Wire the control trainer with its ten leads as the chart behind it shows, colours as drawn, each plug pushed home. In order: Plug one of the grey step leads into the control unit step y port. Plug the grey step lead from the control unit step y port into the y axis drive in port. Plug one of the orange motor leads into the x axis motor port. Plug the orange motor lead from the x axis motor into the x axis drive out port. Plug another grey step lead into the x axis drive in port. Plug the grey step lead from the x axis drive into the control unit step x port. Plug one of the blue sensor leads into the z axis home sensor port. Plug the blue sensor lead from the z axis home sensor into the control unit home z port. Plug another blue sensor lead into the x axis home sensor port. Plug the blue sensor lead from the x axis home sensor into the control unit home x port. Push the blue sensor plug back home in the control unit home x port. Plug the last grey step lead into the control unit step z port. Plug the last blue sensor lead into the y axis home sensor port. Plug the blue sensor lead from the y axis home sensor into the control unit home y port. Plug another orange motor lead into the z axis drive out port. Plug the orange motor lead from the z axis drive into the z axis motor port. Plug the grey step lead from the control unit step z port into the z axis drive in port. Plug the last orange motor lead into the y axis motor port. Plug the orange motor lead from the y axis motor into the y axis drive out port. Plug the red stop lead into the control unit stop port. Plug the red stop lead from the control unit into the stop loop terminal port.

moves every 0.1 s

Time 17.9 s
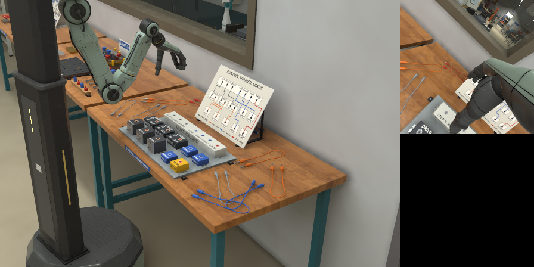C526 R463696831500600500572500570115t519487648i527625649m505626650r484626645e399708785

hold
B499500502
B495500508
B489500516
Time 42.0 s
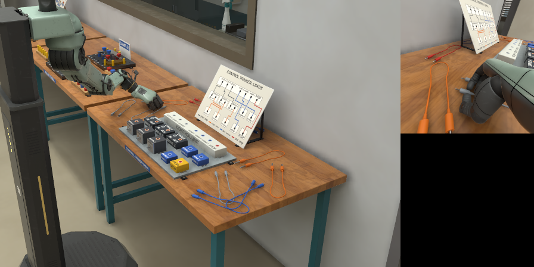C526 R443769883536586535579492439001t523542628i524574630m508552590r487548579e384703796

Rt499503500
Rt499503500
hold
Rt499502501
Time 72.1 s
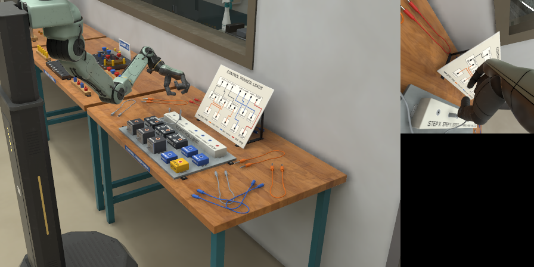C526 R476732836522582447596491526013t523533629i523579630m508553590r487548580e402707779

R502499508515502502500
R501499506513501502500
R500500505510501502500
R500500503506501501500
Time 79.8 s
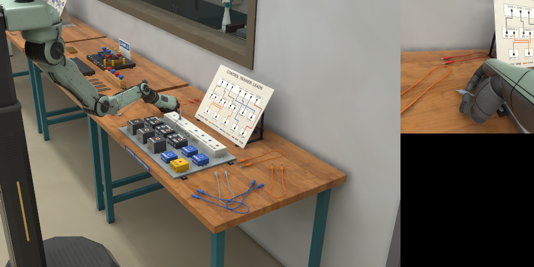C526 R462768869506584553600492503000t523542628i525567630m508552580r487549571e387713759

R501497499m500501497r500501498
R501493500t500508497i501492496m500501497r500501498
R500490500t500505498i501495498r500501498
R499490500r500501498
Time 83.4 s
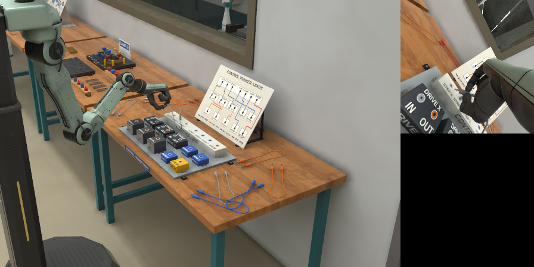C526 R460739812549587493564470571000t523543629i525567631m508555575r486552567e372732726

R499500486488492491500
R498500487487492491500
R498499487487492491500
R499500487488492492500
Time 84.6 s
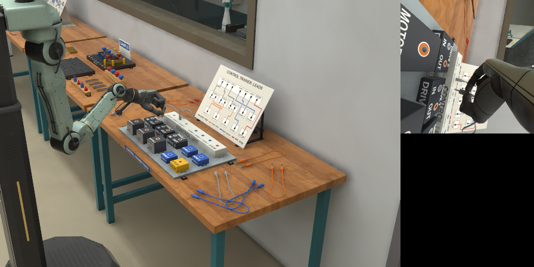C526 R460739796583552479526498597000t523543629i525566631m508555575r486552567e362735711

R500501497497498498500
R500501498
R500501500499500500500
R500500500
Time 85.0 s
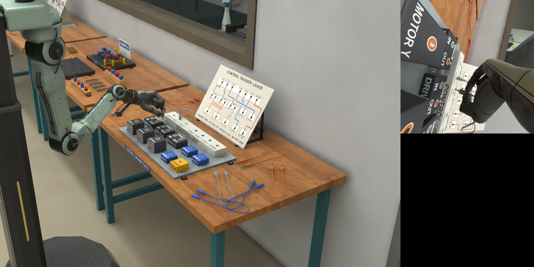C526 R461739795584550479524500597000t523543629i525566631m508555575r486552567e362735710

hold
hold
hold
R499503500500500498500
R499506500501500496500
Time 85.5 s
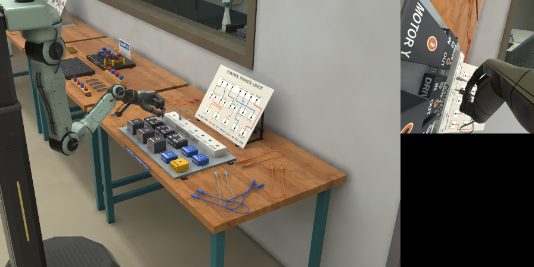C526 R460739795585549479524500597000t523543629i525566631m508555575r486552567e361735710

R499510500501500494500
R499514499500500492500
R499515499500500491500t501508496i501492495
R498513500501499492500
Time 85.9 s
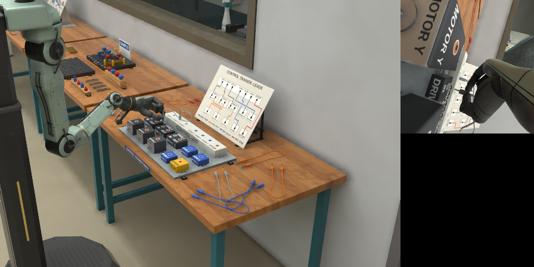C526 R460744795589540479524496597000t523543629i525566631m508555575r486552567e358735706

R498509500501499495500t501510495i501491494
R499505500t501508497i501493496
R500502500500500499500t502509496i502491495
Rt501508496i501493496
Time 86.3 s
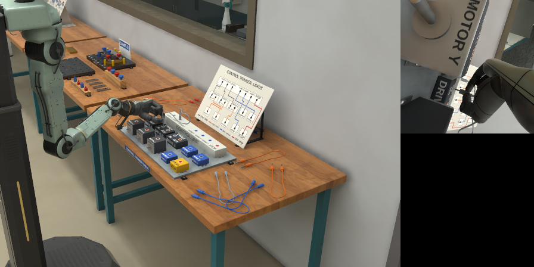C526 R460747795591536480523494597000t523543629i525566631m508555575r486552567e357735704

hold
R500500500
hold
hold
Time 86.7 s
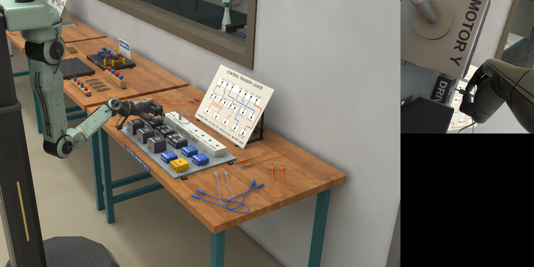C526 R460747795591535480523494597000t523543629i525566631m508555575r486552567e357735704

hold
R500500500498500500500
R500501500497500501500
R500502501498500501500
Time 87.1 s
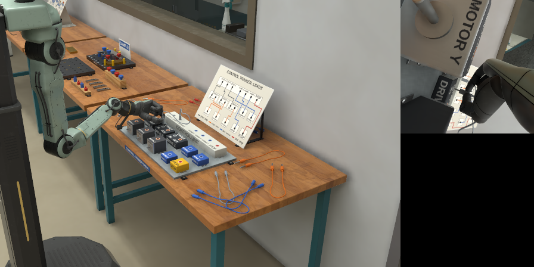C526 R460747795591536479523497597000t523543629i525566631m508555575r486552567e357735704

R500502500498500501500
R500503500
R501503500
R500504500
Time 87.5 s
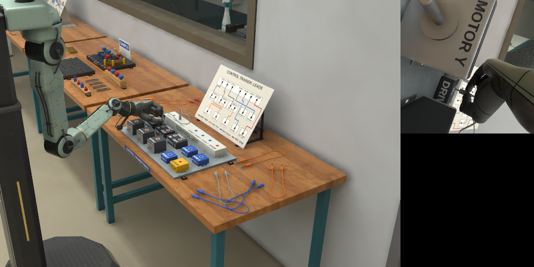C526 R460749795591536479523499597000t523543629i525566631m508555575r486552567e358735705

R500504500
R500506500
R500506500t501509496i502491495
R500506500t502511495i502489494
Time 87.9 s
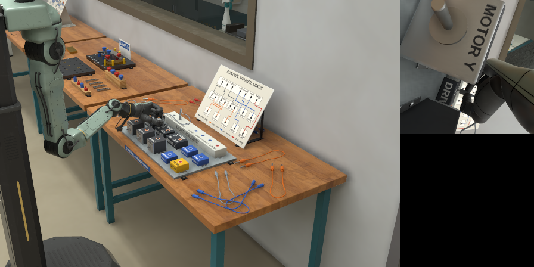C526 R460750795591536479523499597000t522543629i525567631m508555575r486552567e358735705

R501504500t502512494i502488493
R500504499t503514493i503487492
Rt503515492i503485491
Rt503516492i503484490
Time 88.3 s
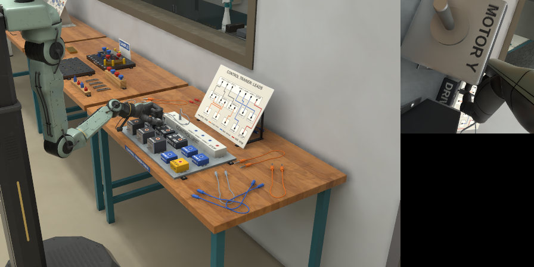C526 R460750795591536479523498597000t522543628i527567632m508555575r486552567e358735705

hold
hold
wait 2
R500502500t502509496i501491495
R500501500t500501500i500499500
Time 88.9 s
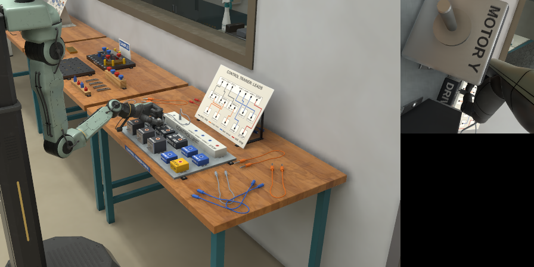C526 R460751795591536479523499597000t521543628i524567631m508555575r486552567e358735705

R501500500t500499500i500501500
R501498500
R502496499t500499500i500501500
R502493499t500499500i500501500
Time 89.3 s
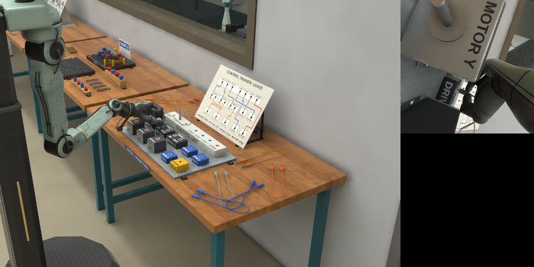C526 R460750795591536479523499597001t521542629i525569632m508555575r486552567e358735705

R502492499t500495500i500505500
R502494499i500505499
R502497499t500497500m500499503r500499503
Rt500501500m500498508r501497507
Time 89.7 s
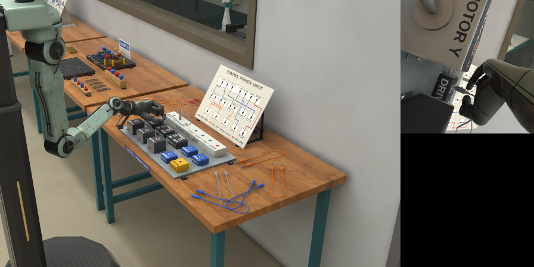C526 R461747795591536479523499597007t521538629i525574631m508554577r486552569e358735705

Rt501502500m500498509r501497508
Ri499500500m500499509r500498507
Rt501502500i500498500m499500507r500499506
Rt500504500i500495500
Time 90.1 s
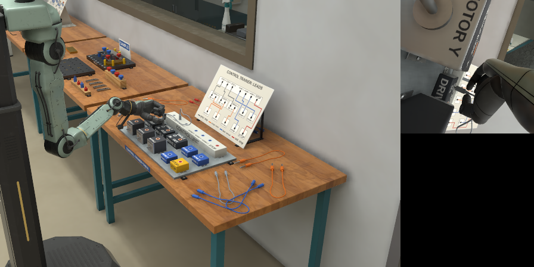C526 R461747795591536479523499597003t522540629i524573631m508552589r487548579e358735705

Rt500504500i500495500
Rt500504500i500495500
Rt500503500i501495500
Rt500503500i501495500
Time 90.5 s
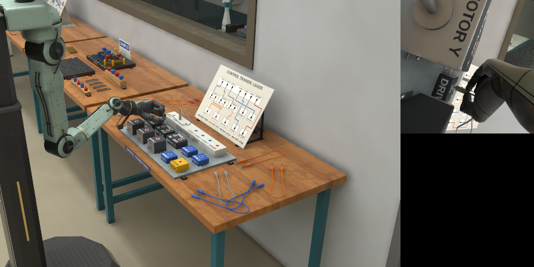C526 R461747795591536479523499597000t522544629i525567631m508552589r487548580e358735705

Rt500499499i500499499
Rt501507496i501492495m500500498r500500498
Rt502514493i503486492m500500496r500500496
Rt502518491i503483490
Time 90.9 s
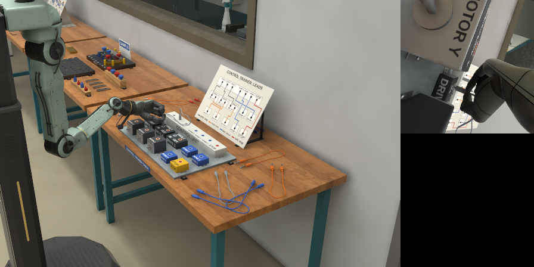C526 R461747795591536479523499597000t522545628i525565630m508552587r487548578e358735705

Rm500500496r500500496
R500501500m500500496r500500497
R499503499r500500497
R499505499i502483490m501500496r500501497
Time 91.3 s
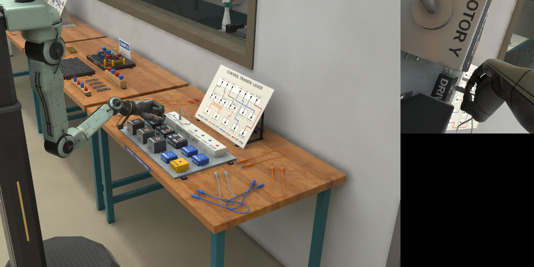C526 R461747795591536479523498597000t522546628i526565631m508552582r487549573e358735705

R499507499
R500509498m500500496r500501497
R500511498
R500512497m500501497r500501497
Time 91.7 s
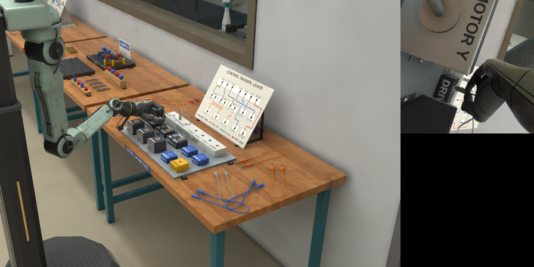C526 R461749795591536479523498597000t521546628i525565631m508552578r487550570e358735705

R500513497
R500511497
R500511497m500501499r500501499
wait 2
Rt504514492i503486491m500500501r500500501
Rt503503498i501497496m500499506r500498505
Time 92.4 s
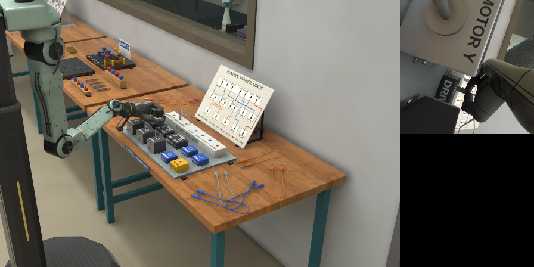C526 R461749795591536479523497597000t520546628i525565631m508554576r487551568e358735705

Rt502492500i499509499m500498512r500497508
Rt502487503i499513501r500499506
Rt501486503i498512501r500499507
Rt500493501m500500503
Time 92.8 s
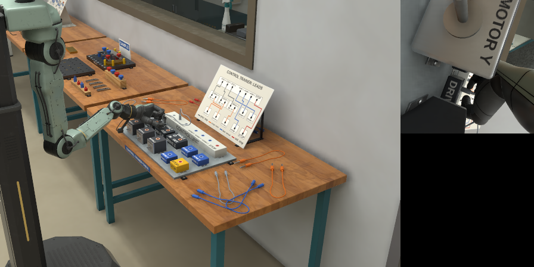C526 R461752794591536479524499597011t522535630i524578631m508552587r487549576e357735704

Rt500498499i500502500
Rt500501499i500499500
R500499501r500500501
R500498501
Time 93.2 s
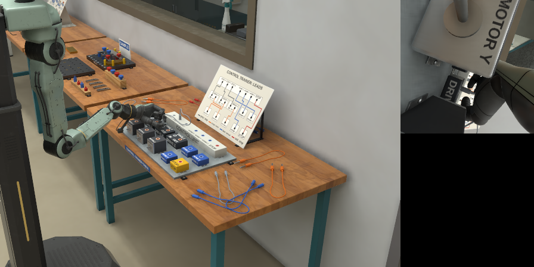C526 R461752794591536479523499597013t522533629i523580630m508552589r487548579e357735704

R500497501
R500496501
R500496501
R499496501
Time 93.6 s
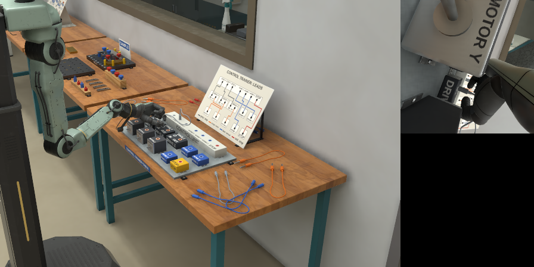C526 R461750794591536479523499597013t522534629i523579630m508552589r487548580e358735705

R497496502
R494495502
R490494503
R487492503
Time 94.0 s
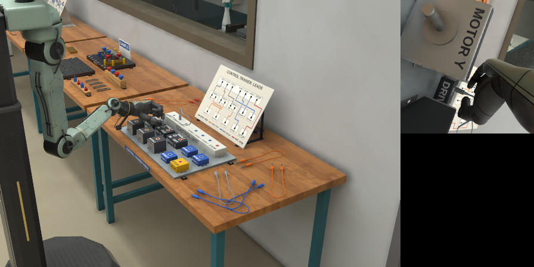C526 R458748795591536479523499597013t522534629i523579630m508552589r487548580e357735704

R485488504
R485482504
R487475503
R490469502
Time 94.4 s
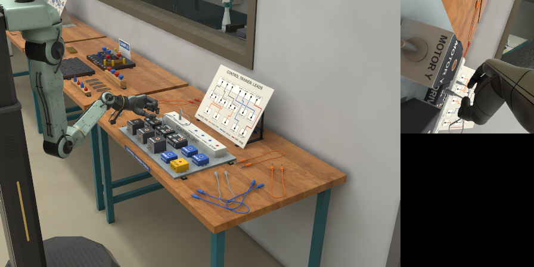C526 R452740797591536479523499597013t522534629i523579630m508552589r487548580e357735704

R495464499501501501500
R501460494503502502500
R508461489505504504500
R514464483508505505500
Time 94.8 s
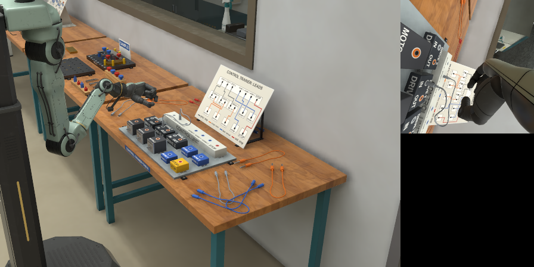C526 R452724794589540478526495596013t522534629i523579630m508552589r487548580e359735708

R519468478510506506500
R522474474511508507500
R524478473512509508500
R524482472513508508500
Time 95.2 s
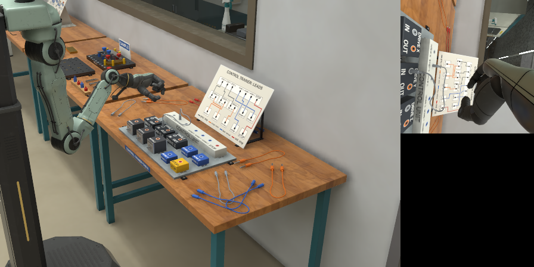C526 R461712784581553477537483591013t522534629i523579630m508552589r487548580e364735713

R524484472513508508500
R524486471513509508500
R524487471513509508500
R524489472512508508500
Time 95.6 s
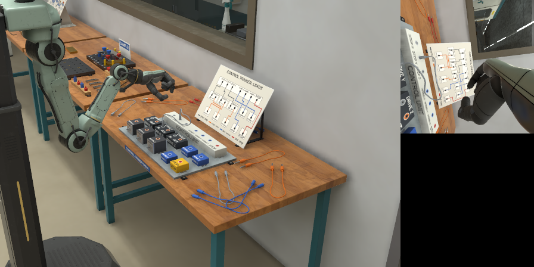C526 R471706771571568480551471581013t522534629i523579630m508552589r487548580e371734716

R523490472512508508500
R523491472513508508500
R522492474513508508500
R521493475512508508500
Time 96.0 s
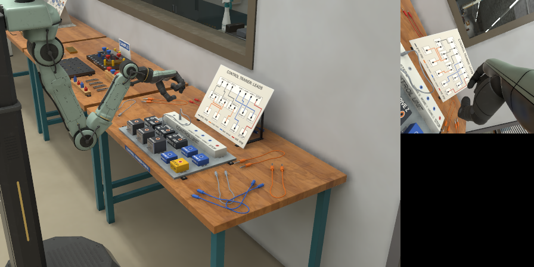C526 R481703759559580487564464568013t522534629i523579630m508552589r487548580e381732717

R518494478511508507500
R515495482509507505500
R510496487506505504500
R506498492504503503500
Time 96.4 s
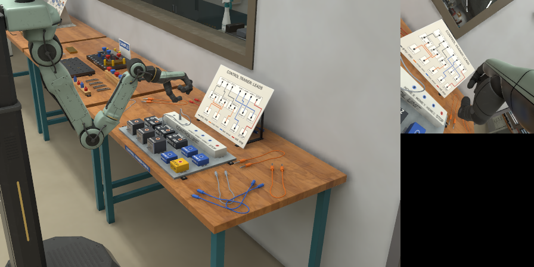C526 R487701752551586493573461556013t522534629i523579630m508552589r487548580e389729716

R503499496
R501500499501500500500
hold
hold
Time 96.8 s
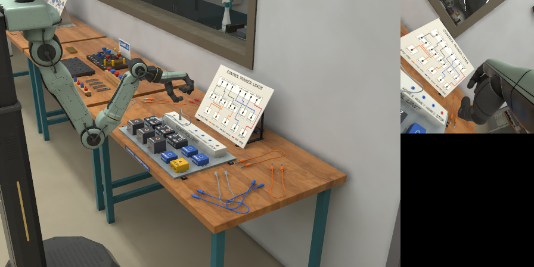C526 R488701751549587495574461554013t522534629i523579630m508552589r487548580e390729715

B501500500
B507500500
B519500500
B532500500
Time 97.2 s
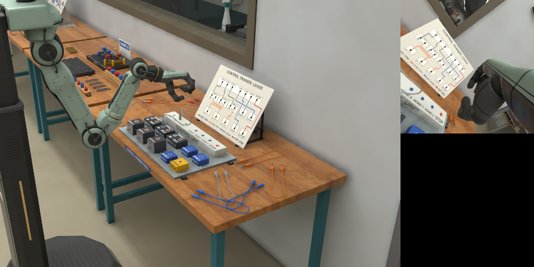C526 R490700752550586495574460554013t522534629i523579630m508552589r487548580e393729717

R504503502 B543500500
B549500500
B552500500
B550500500
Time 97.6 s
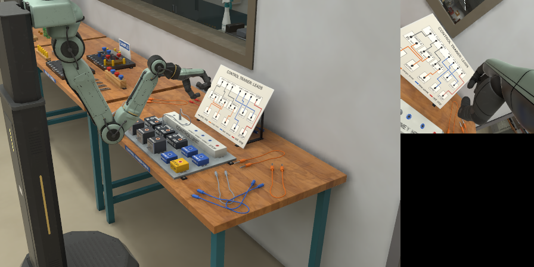C526 R509701764550587495574461555013t522534629i523579630m508552589r487548580e410729728

B544500500
B534500500
B522500500
B510500500
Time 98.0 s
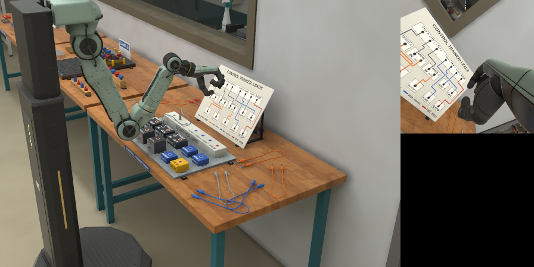C526 R523701772549587495574461555013t522534629i523579630m508552589r487548580e424729736

hold
hold
hold
hold
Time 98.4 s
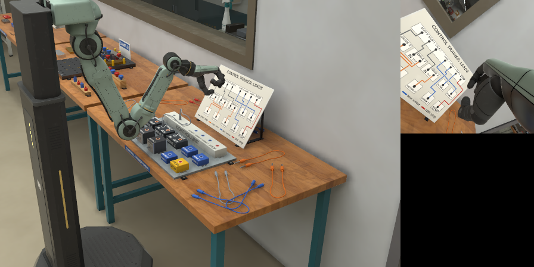C526 R522701772550587495574461554013t522534629i523579630m508552589r487548580e424729736

hold
R499505500e500505500
R499513500e500513500
R500520500e500519500
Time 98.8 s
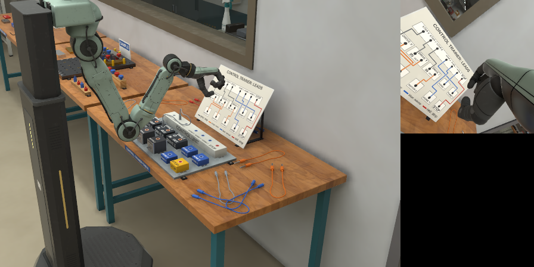C526 R522703772550587495574461555013t522534629i523579630m508552589r487548580e424732736

R501521500e501521500
R501516500e502518500
R500508500e502510501
hold
